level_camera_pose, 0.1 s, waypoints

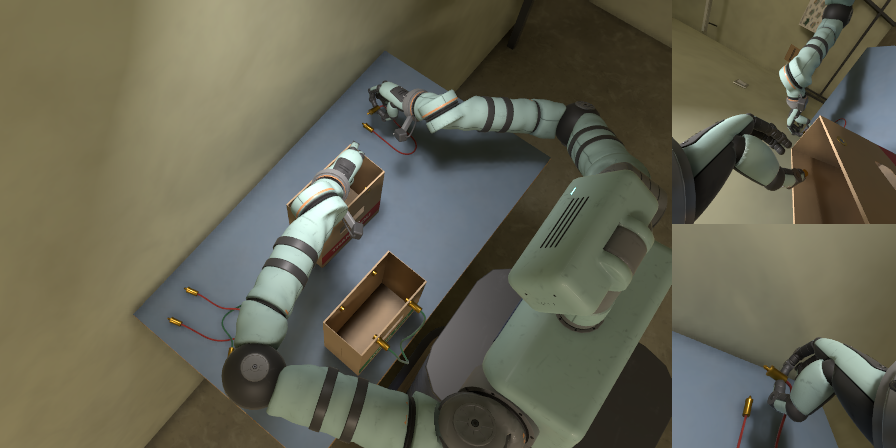R 93 1219 793, -34 93 11, -49 -28 83, 1, tips 15 29 89, 17 47 91, 5 38 52. L 23 1090 577, -6 91 40, -49 32 -81, 32, tips 13 -17 105, 18 -61 106, 4 -62 106. Base. Camera 1310, 0 92 39, 100 0 0
R523805448466593511451472583001t500500500i500500500m500500500 L506773394494591540451532419032t500500500i500500500m500500500 B500500500

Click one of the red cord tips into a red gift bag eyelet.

R522802446463592507440470574000t502515492i502486490m500499501 L506773396494592539438528427032
